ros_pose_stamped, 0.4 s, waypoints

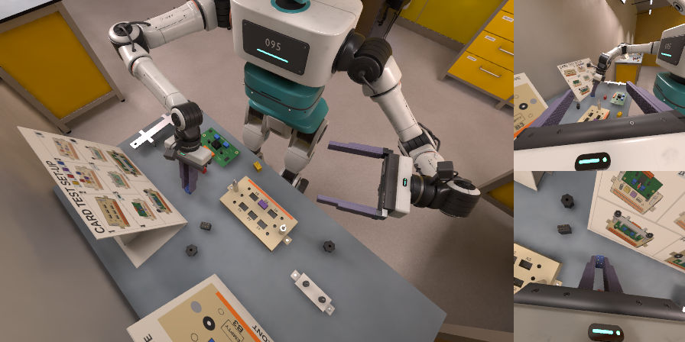R 528 -68 61, 36 3 -93, 8 -100 0, 17. L 374 288 282, 26 -96 -11, -96 -27 10, 128. Base. Camera 679 283 754, -40 -25 -88, -54 84 1
right_pose: {position: {x: 0.5276, y: -0.0683, z: 0.0608}, orientation: {x: -0.982, y: -0.041, z: -0.184, w: 0.007}}
right_gripper: {position: 0.0170}
left_pose: {position: {x: 0.3740, y: 0.2884, z: 0.2821}, orientation: {x: 0.613, y: -0.424, z: 0.508, w: 0.433}}
left_gripper: {position: 0.1280}
base: {forward: 0.0000, left: 0.0000, turn_left: 0.000}

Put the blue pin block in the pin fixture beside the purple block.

right_pose: {position: {x: 0.5123, y: -0.0055, z: 0.0694}, orientation: {x: -0.950, y: -0.255, z: -0.174, w: 0.051}}
right_gripper: {position: 0.0121}
left_pose: {position: {x: 0.3740, y: 0.2885, z: 0.2820}, orientation: {x: 0.613, y: -0.424, z: 0.508, w: 0.433}}
